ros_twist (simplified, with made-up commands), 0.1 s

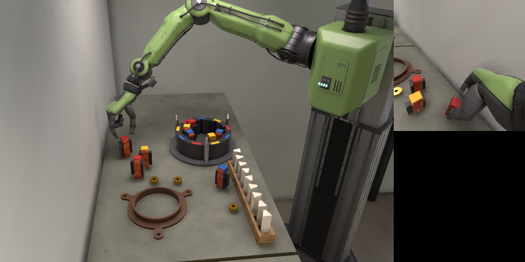R 547 -494 94, 6 23 -97, 97 -23 0, 23, tips 15 21 124, 15 73 125, 7 44 75, -10 40 66. Base. Camera 1153 409 725, -63 -59 -50, -69 72 2

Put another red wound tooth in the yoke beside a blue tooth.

twist: {linear: {x: 0.004, y: -0.003, z: -0.023}, angular: {x: 0.00, y: 0.00, z: 0.00}}
gripper: {position: 0.023}
thumb: {thumb_x: 0.000, thumb_y: 0.000, thumb_z: 0.000}
index: {index_x: 0.000, index_y: 0.000, index_z: 0.000}
middle: {middle_x: 0.000, middle_y: 0.000, middle_z: 0.000}
ring: {ring_x: 0.000, ring_y: 0.000, ring_z: 0.000}
cmd_vel: {linear: {x: 0.000, y: 0.000}, angular: {z: 0.00}}
